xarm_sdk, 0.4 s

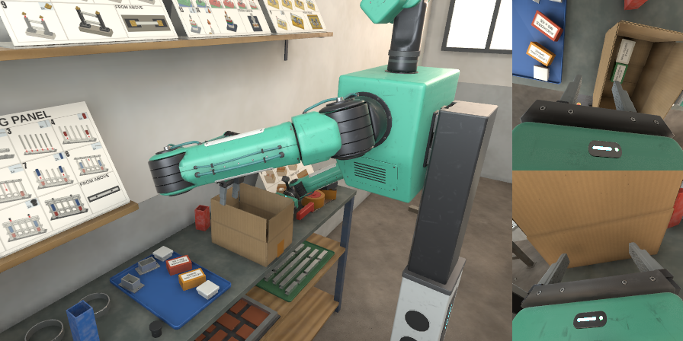R 521 -96 865, -3 98 -22, 100 3 0, 110. L 532 146 1036, 13 1 -99, 7 -100 0, 56. Base. Camera -259 976 1619, 58 -72 -39, -78 -63 1
right.set_servo_cartesian([521.4, -95.8, 865.4, 179.5, -77.5, 92.0])
right.set_gripper_position(849)
left.set_servo_cartesian([532.1, 146.2, 1035.6, -179.9, -7.3, 3.8])
left.set_gripper_position(434)
base.move(0.0, 0.0, 0.0)

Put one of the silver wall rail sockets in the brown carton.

right.set_servo_cartesian([521.3, -95.7, 865.4, 179.6, -77.5, 92.0])
left.set_servo_cartesian([548.1, 240.5, 1011.6, -179.7, -14.6, 5.2])
base.move(0.0, 0.1, 0.0)
